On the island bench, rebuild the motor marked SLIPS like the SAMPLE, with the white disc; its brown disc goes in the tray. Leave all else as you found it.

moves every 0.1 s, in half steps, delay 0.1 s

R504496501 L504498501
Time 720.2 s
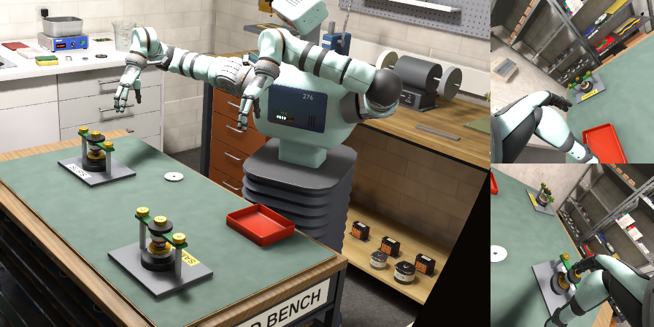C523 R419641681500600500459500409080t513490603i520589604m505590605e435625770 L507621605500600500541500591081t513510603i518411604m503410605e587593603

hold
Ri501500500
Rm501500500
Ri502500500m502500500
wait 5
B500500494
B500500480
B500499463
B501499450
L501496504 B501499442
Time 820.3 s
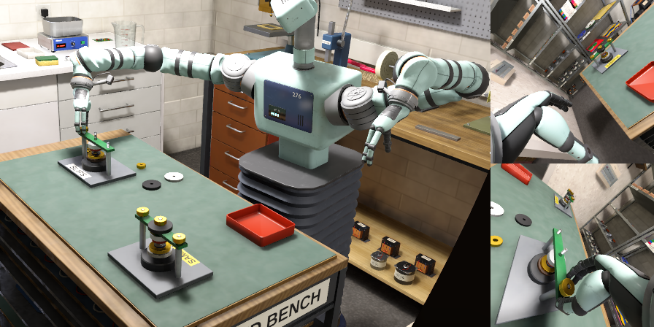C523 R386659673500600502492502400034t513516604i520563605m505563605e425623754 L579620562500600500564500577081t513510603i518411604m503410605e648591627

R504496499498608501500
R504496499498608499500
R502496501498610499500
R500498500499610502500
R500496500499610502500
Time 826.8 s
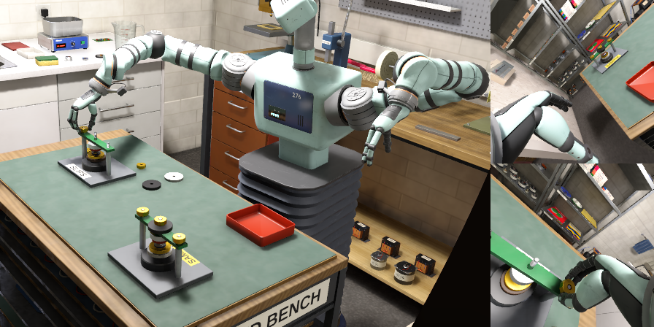C523 R387659673500600501420501440020t513524604i520557605m505557605e427611757 L579620562500600500564500577081t513510603i518411604m503410605e648591627

R499496502499390498500
R499496502499392498500e488522478
R499496502498392499500
R500496500498394499500
R502496501498400499500
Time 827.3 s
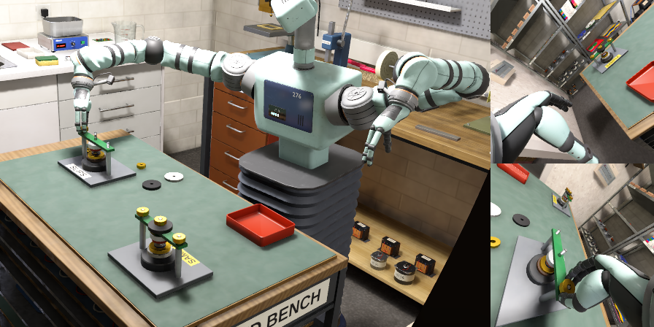C523 R386659673500600501510501400020t513524604i520557605m505557605e426616755 L579620562500600500564500577081t513510603i518411604m503410605e648591627

R502496501498414499500t500508498i500496499m500497499
R502494501500434500500t500501500i500499500m500499500e496526417
R504494501501458502500t500499500i500501500m500501500
R504496501501482502500t500499500i500502500m500502500
R504496501502496501500t500499500i500503500m500503500
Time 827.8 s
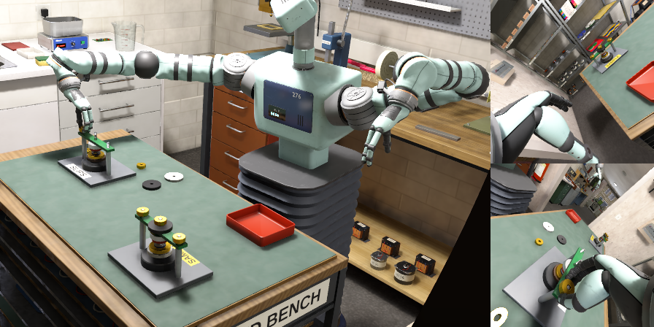C523 R386659673500600499566499425023t513522605i520558605m505558605e423624736 L579621562500600500564500577081t513510603i518411604m503410605e648591627

Rt500498500i500503500m500503500
Rt500494500i500504500m500504500
Rt500494499
Rt500496500
R501498502500508500500e501512504
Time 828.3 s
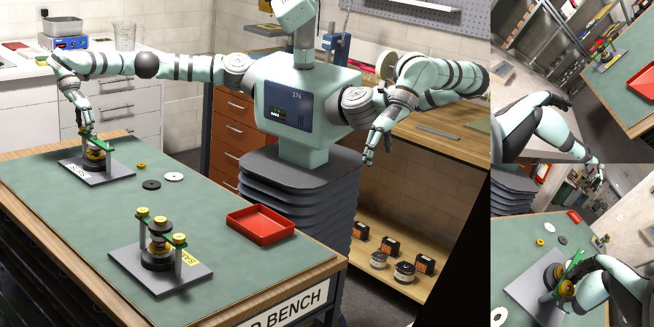C523 R386659672500600500566500425034t513516604i520563605m505562605e423624734 L579620562500600500564500577081t513510603i518411604m503410605e648591627

R501498502500526500500e502520528
R501498504500550500500
R501496504500572500500
R503496503499590502500
R503498503499602502500
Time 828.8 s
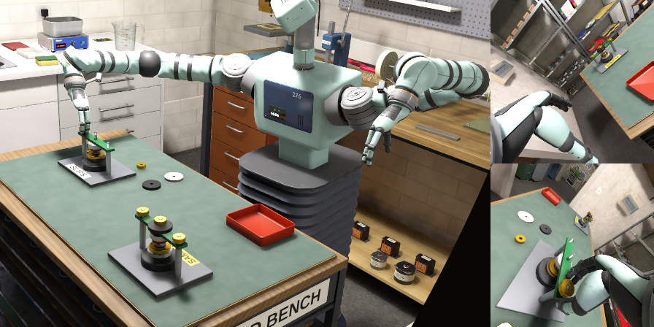C523 R386659673500600501527501404035t513515605i520563605m505563605e424625746 L579620562500600500564500577081t513510603i518411604m503410605e648591627

R504496501500606500500
R504496499498608499500
R504498499498608501500
R502498499498608501500
R500496500498610501500
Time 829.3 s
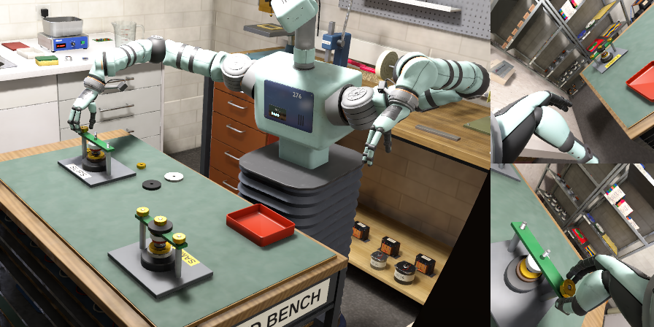C523 R387659673500600501433501426035t513515605i520563605m505563605e427616760 L579620562500600500564500577081t513510603i518411604m503410605e648591627

R500496500500610500500
R500496500500610500500
R500496500501610502500
R502496501502606501500t500502500
R502496501502600501500t500506499i500498500m500498500
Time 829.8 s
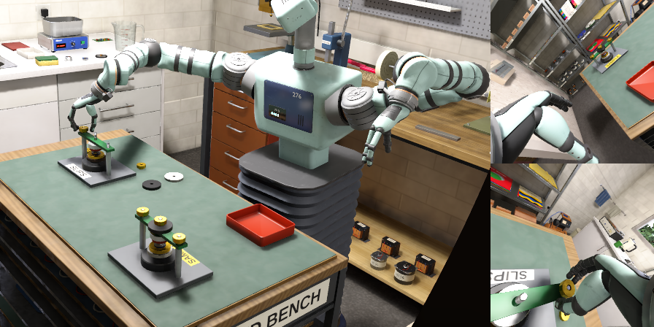C523 R386659672500600499402501521035t513516605i520563605m505563605e424616744 L579620562500600500564500577081t513510603i518411604m503410605e648591627

R502496501502586501500t500502500m500499500e506468418
R502496501502564501500t500505500i500495500m500496500e511456435
R501494502502534501500i500495500m500496500e512456460
R501494504502492501500t500504500i500495500m500496500
R501498504500456500500t500503500i500496500m500496500
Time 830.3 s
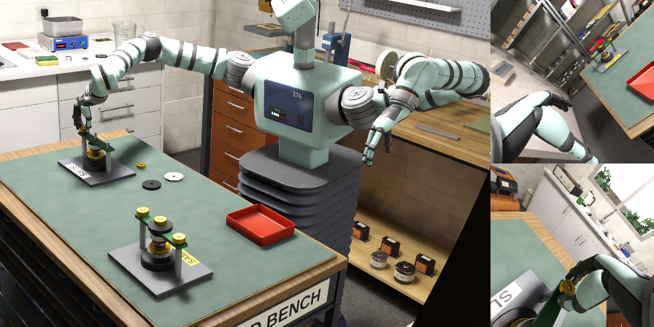C523 R386659672499600500428499570025t513521604i520559605m505559605e425607727 L579621562500600500564500577081t513510603i518411604m503410605e648591628

R501498504499428498500i500499500m500499500
R501498504501410498500t500507498i499496499m500497499
R501498502500398500500t501513496i499493498m500495498
R501498502498394499500t501513496
R501498502498392499500t501514496i499492498m500493498
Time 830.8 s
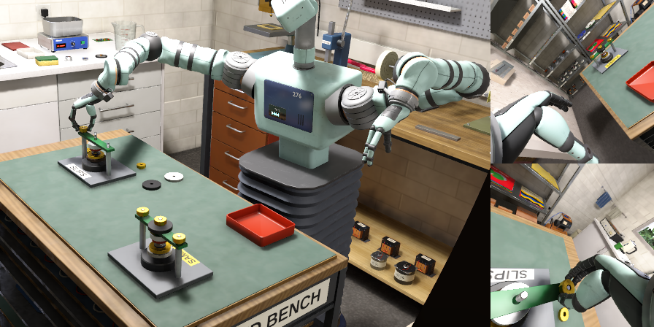C523 R387659672500600501400500499021t513524604i520557605m505557605e425610744 L579620562500600500564500577081t513510603i518411604m503410605e648591627

R501498502500390500500
R501496502499390498500
R501496502499390498500
R499496502498392499500
R499496502498392499500e489526480
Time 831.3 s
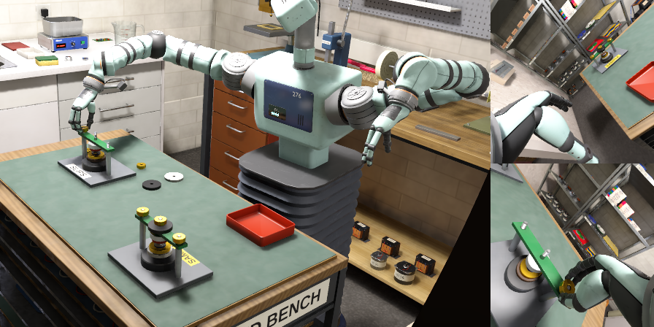C523 R386659673500600501451501413020t513524604i520557605m505557605e428612760 L579620562500600500564500577081t513510603i518411604m503410605e648591627

R499496502500390500500
R500496500500394500500
R502496501498400499500
R502496501500414500500t500507498i499495499m500497499
R502496501502434501500t500501500i500499500m500499500e494522415
